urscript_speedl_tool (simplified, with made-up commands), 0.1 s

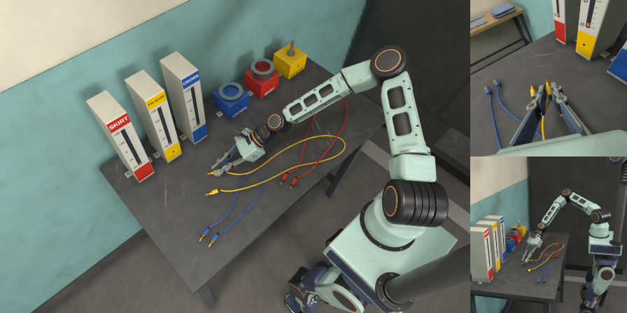R -65 987 557, -72 65 -25, -33 0 94, 13. Base. Camera 1054, 0 85 53, 100 1 0

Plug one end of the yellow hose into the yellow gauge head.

speedl(in_tool([-0.098, 0.118, -0.202, -0.38, -0.06, 0.35]), a=5)
rq_move(255)
set_base([0.000, 0.000, 0.00])
